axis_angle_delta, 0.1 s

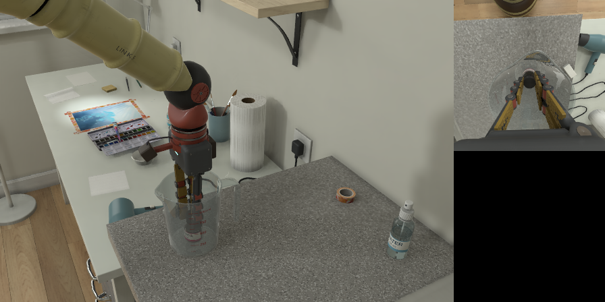R 728 129 77, -1 0 -100, 0 100 0, 25. Camera 462 -545 667, 39 76 -52, 89 -46 0

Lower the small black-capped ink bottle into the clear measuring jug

position: 0.0 0.1 -0.7; rotation: 0.42 -0.91 0.00 0.2; gripper: 0.0
